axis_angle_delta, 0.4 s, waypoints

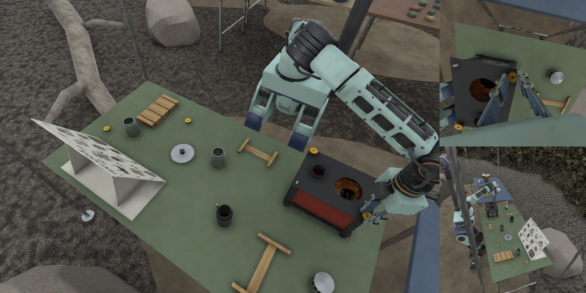R 449 427 189, -1 0 -100, 90 44 -1, 25. Base. Camera 905 207 866, -50 -33 -80, -54 84 0

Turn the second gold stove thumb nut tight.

position: -0.1 0.0 0.0; rotation: -0.01 0.00 -1.00 48.2; gripper: 1.4
base: 0.0 0.0 0.0
